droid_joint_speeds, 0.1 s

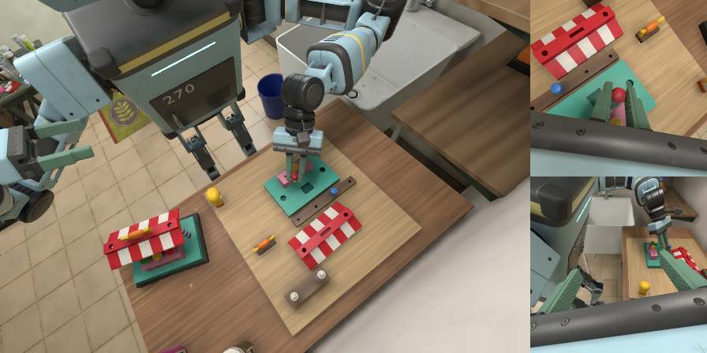R joints 44 58 25 130 -38 90 -39, 267 -258 351, -5 92 -38, 96 14 22, 110. L joints 105 45 -88 124 -116 62 39, 474 83 116, 40 -41 -82, -71 -70 0, 19. Torso joints 453. Base. Camera 710 -67 682, -44 14 -89, 53 84 -13

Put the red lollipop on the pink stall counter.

[0.00, 0.00, 0.00, -0.01, 0.00, 0.00, -0.01, 0.00, 0.03, 0.08, 0.03, 0.16, 0.34, -0.08, -0.54, 0.87, 0.000, 0.000, 0.000, 0.00]
